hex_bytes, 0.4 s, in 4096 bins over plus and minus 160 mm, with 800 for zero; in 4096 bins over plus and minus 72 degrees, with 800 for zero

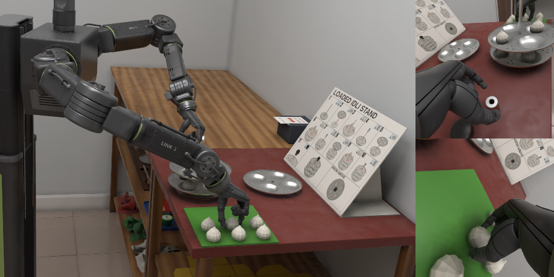R 128 679 1294, 11 98 -18, 84 0 54, 24, tips 13 12 105, 13 61 106, 6 36 62, -8 34 55, -18 33 50. L -6 640 1720, -24 88 -41, -87 0 50, 27, tips 12 -12 104, 13 -66 105, 6 -36 62, -8 -34 56, -18 -32 50. Base. Camera 703, 3 33 94, 100 -9 0

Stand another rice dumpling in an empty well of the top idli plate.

7FC7F7785800800800EB48018467F58067BD7F18008008008008008008068007F3800800800800800800AA6800800800800800800800800800800800800800800800800800800
